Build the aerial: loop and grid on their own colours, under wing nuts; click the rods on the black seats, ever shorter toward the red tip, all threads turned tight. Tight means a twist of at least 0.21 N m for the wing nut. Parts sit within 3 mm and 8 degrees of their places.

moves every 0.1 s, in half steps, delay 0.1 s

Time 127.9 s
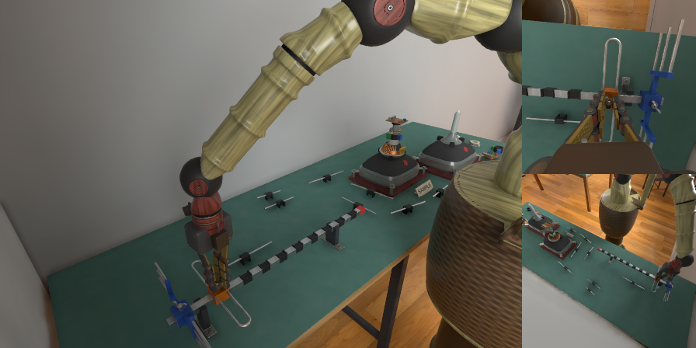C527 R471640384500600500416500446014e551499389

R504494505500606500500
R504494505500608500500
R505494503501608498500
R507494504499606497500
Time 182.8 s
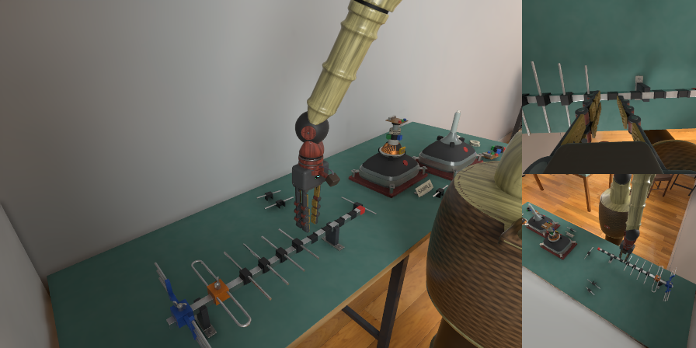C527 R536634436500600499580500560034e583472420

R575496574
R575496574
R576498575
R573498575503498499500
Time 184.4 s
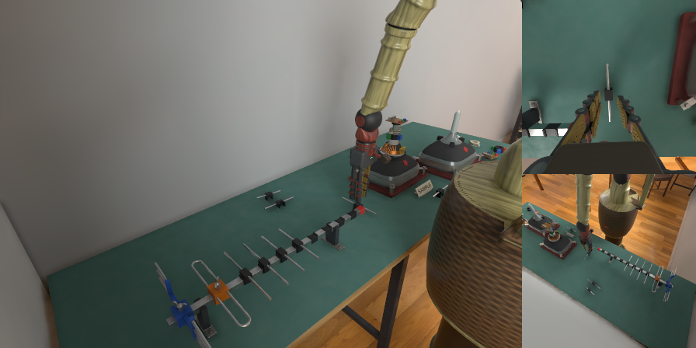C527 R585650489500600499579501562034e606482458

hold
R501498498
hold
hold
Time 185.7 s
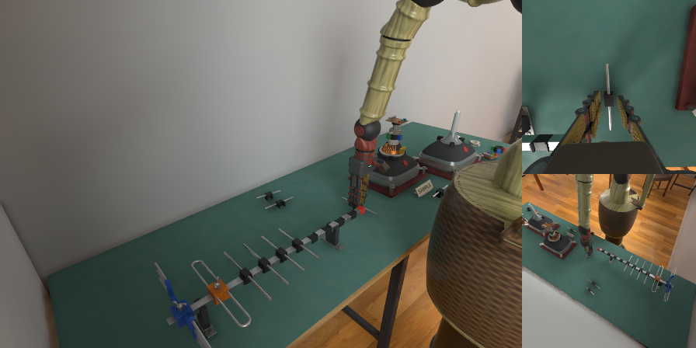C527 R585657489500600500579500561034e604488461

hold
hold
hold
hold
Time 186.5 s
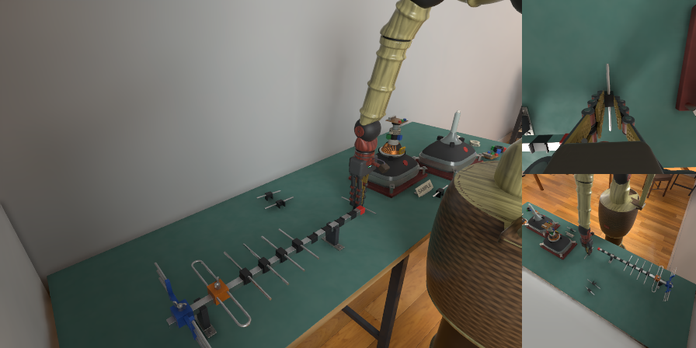C527 R585656489500600500579500561019e604487460

R489428484
R475418468
R463420454
R451428442
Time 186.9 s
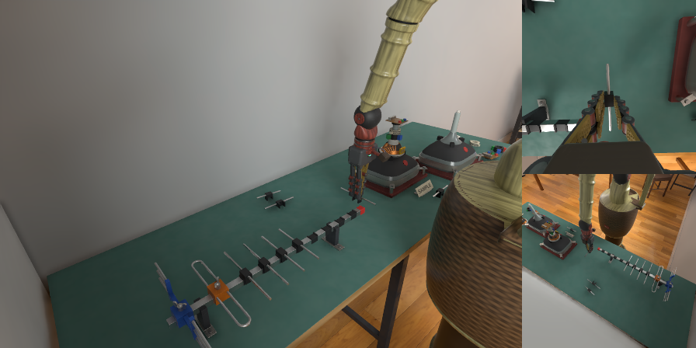C527 R581641484500600501579500561019e605474449

R444440435
R439464427496502500500
R434482424
R433494422
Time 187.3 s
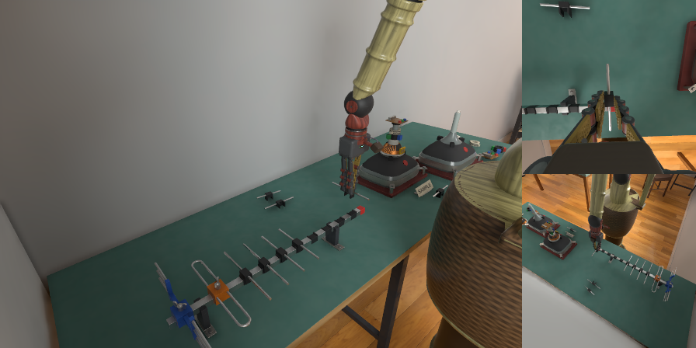C527 R568631469501600500580499561019e600467436

R433496422
R434498420
R432498419
R431498421
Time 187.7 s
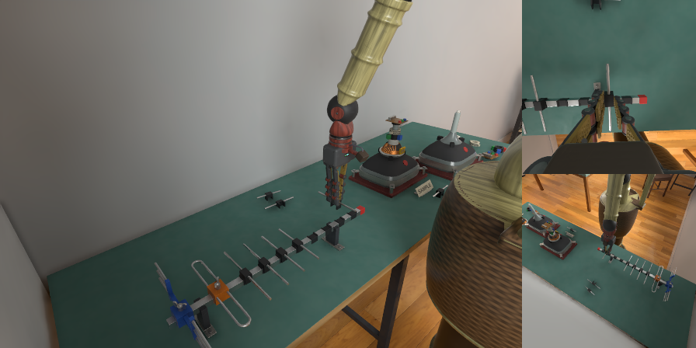C527 R553631453501600500580499561019e592468426

R432500423
R441506429
R450512439
R465516458
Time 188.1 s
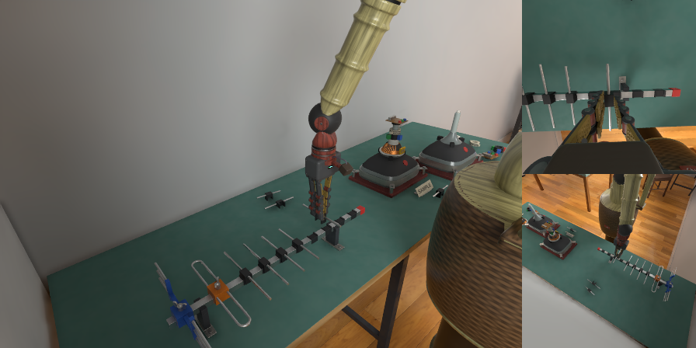C527 R539632437501600501580499561019e584470417

R482520475
R494514491
R499508497
hold
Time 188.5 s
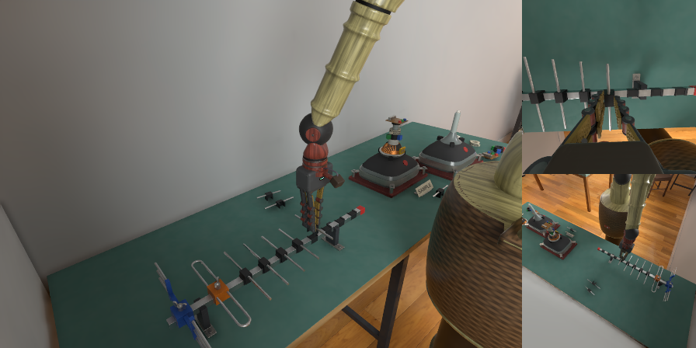C527 R534635432501600500580500561019e581473417

hold
hold
R504502500
R504508500500502500500
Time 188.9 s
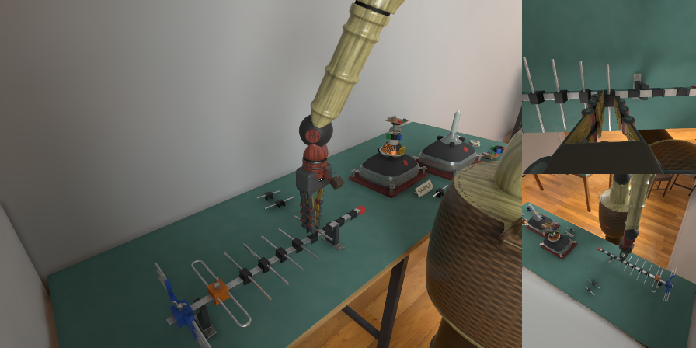C527 R535636432501600500580500561019e580473417

R504512500
R503512499
R503514499
R503516499501500503500
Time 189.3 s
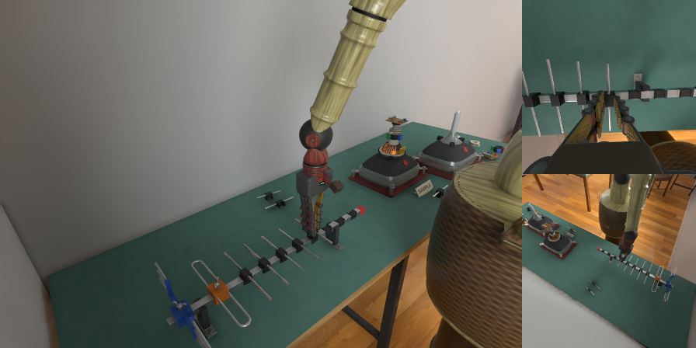C527 R535640432501600500580500560019e579476417

R503518499
R503520499
R503520499
R503524499
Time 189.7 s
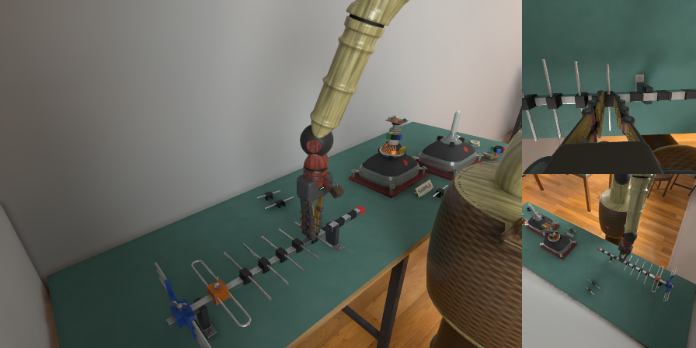C527 R535642432500600500580500560019e577478418

R503526499
hold
hold
R503518499
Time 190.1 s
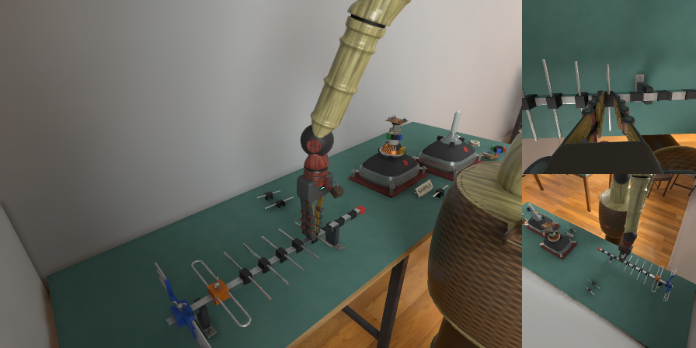C527 R535642432500600500580500560019e577478418

R503508499
R503500499
R503494499
R503492499
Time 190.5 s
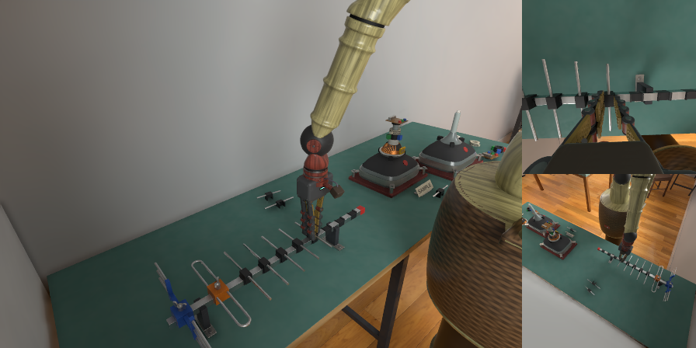C527 R535642432500600500580500560019e577478418

hold
hold
R503492499500500500515
R503490499
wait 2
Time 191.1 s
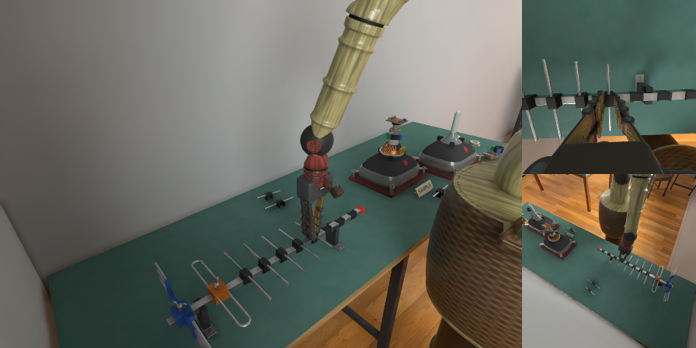C527 R535642432500600500580500560019e578477418

hold
hold
hold
hold
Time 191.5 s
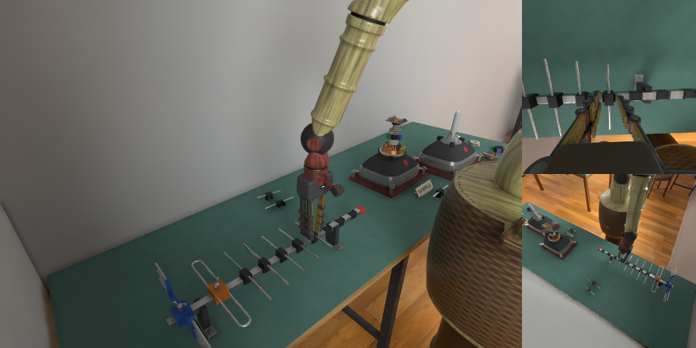C527 R535641432500600500580500560034e578477418

hold
hold
R503488499
R503480499
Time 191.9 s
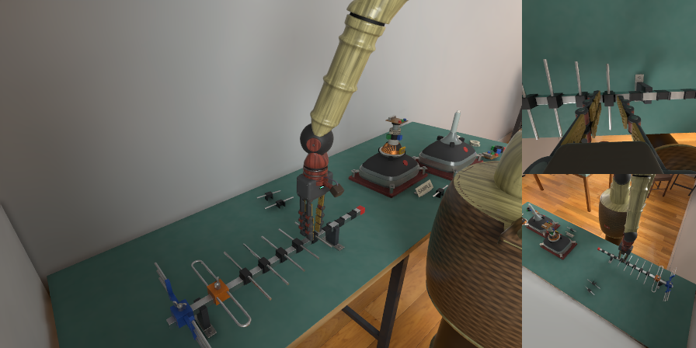C527 R535641432500600500580500560034e578476417

R501466505500496500500
R502460513500492500500
R498470529500484500500
R496486545500476500500
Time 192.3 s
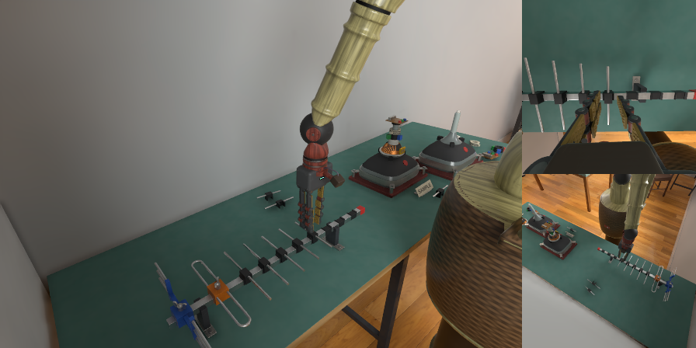C527 R534634435500600500576500565034e582472418

R493496557500468500500
R490496562501464498500
R492496563501464498500
R492496563502464501485
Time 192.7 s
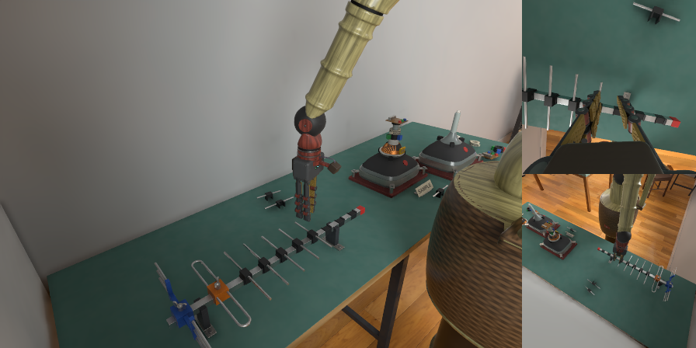C527 R532634449501600499557500582034e581475425

R494496564502464501500
R494496564502464501500
R491496565502464501500
R492496563503466499500
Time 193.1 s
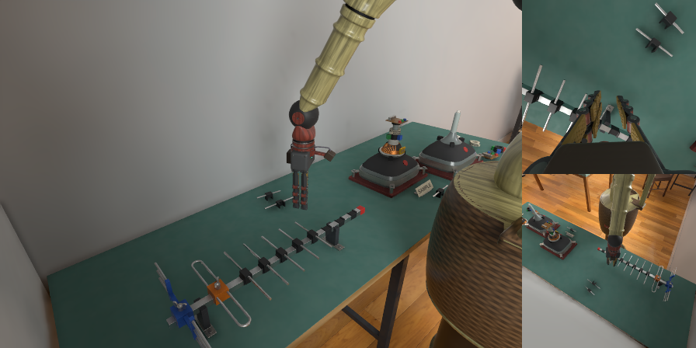C527 R529634463500600499532501595025e581478433

R492496563503466499500
R492496563502464501500
R492496563500464500500
R492496563500464500500
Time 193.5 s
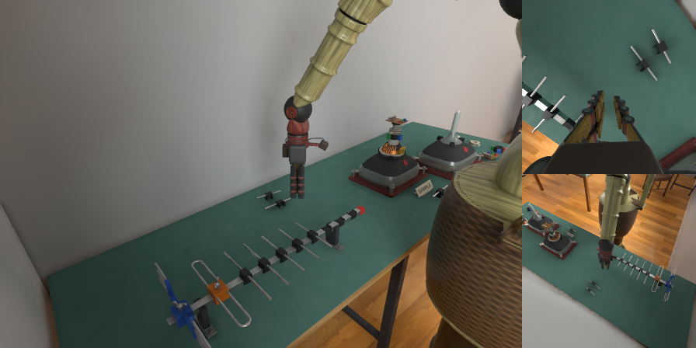C527 R527634477500600499505501600019e581481440

R492502563502464501500
R492508563502464501500
R492520563502464501500
R492536563502464501500
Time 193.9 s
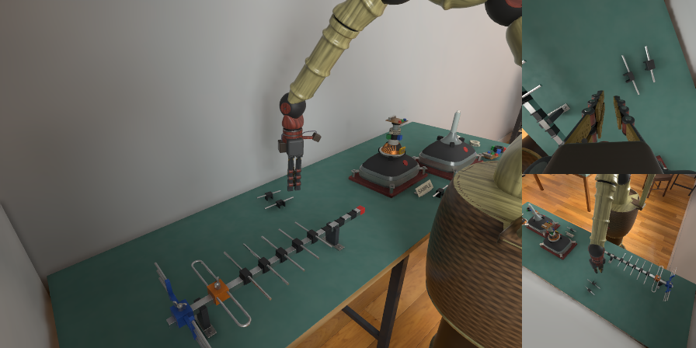C527 R524637491500600499478501597019e579488448

R494548564502464501500
R492552563502466501500
R493548554502470501500
R496538542502476501500
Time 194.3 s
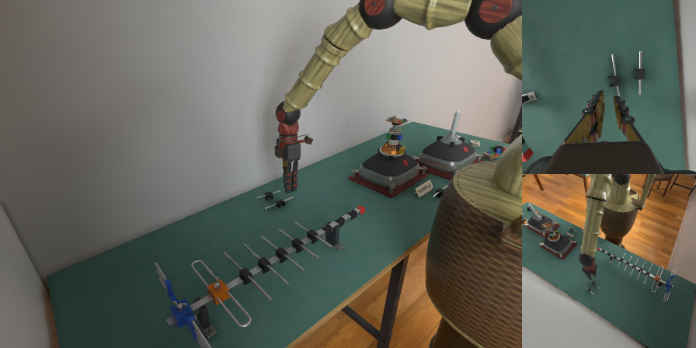C527 R522648505501600499454502589019e576501458

R498522527503484502500
R503510511503492502500
R502500504
R503498499
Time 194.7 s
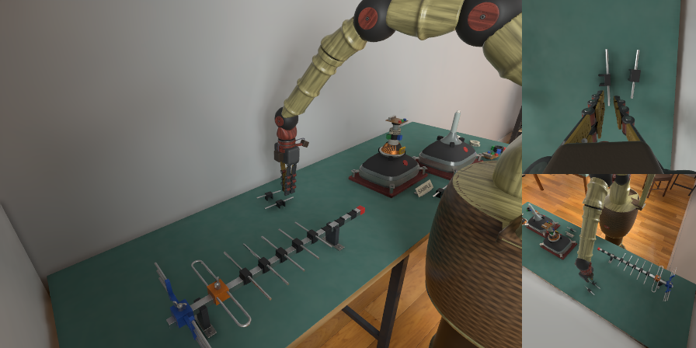C527 R522652509500600500447500585019e576505460

R501498498500500500500
hold
R503498499498500499500
R503506499491500495500
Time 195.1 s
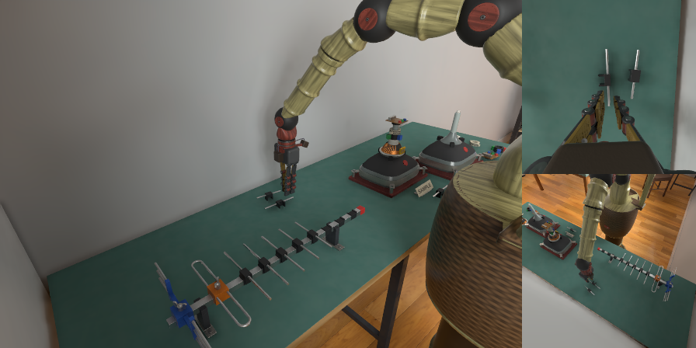C527 R521652509500600499447501585019e575506460

R504516500486500492500
R501526503485500491500
R502530501488500493500
R503526499493500496500
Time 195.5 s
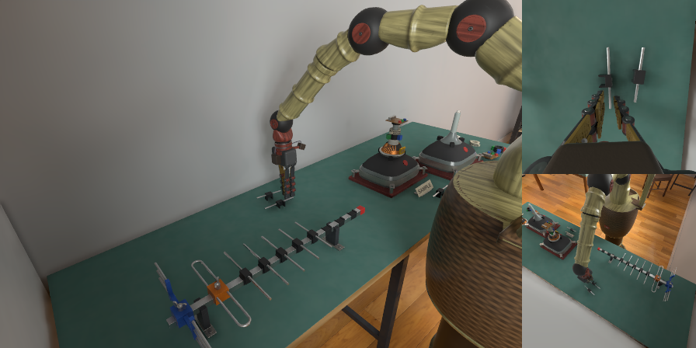C527 R521658509507599489447513584019e573516464

R503518499
R503510499
R503506499
hold
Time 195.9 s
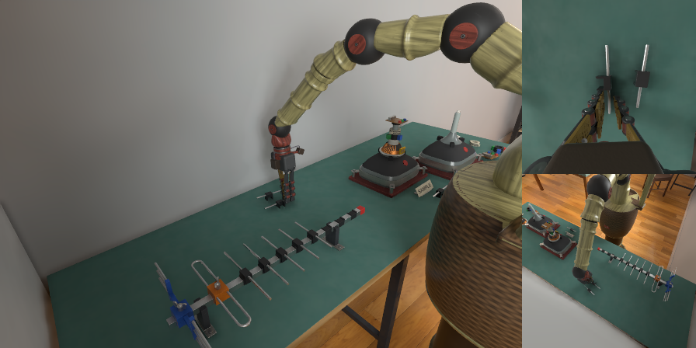C527 R521662509508599488447514584019e572520465

hold
R503498499500500500481
hold
hold
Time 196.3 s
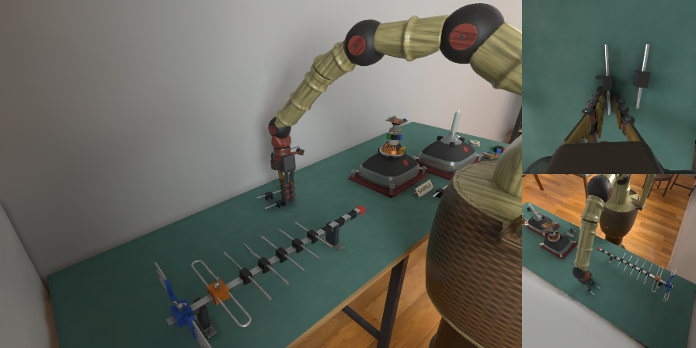C527 R521662509508599488447514584019e572520465

hold
hold
hold
hold
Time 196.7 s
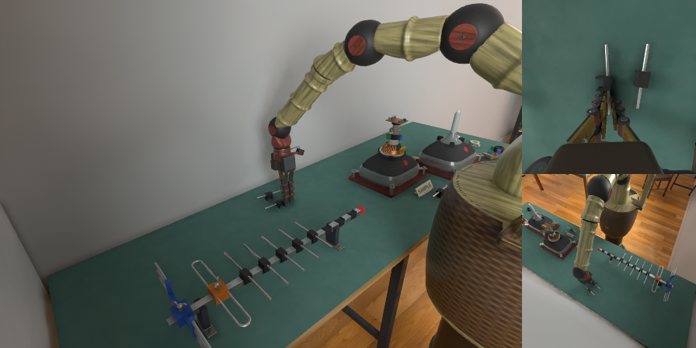C527 R521662509508599488447514584005e572520465

hold
hold
hold
hold
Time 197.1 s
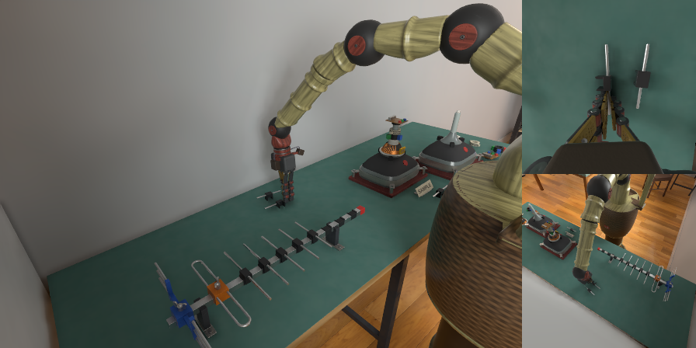C527 R521662509508599488447514584005e572520465

hold
R503492499
R503486499
R503474499
